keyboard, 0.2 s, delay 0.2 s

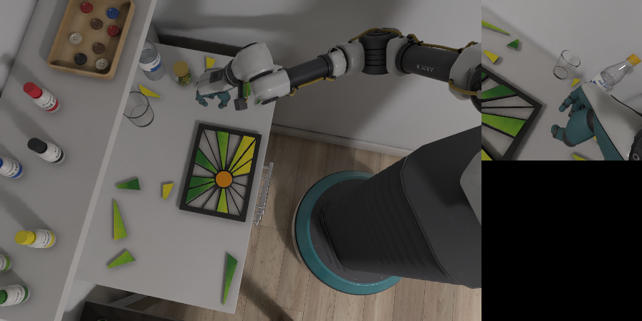R -82 948 402, -3 99 -12, -99 -1 14, 16, tips 15 25 124, 15 69 126, 6 44 74, -10 40 66, -21 39 59. Base. Camera 1038, -1 97 25, 100 1 0

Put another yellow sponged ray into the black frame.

> a5 f13 w50 k1 e1
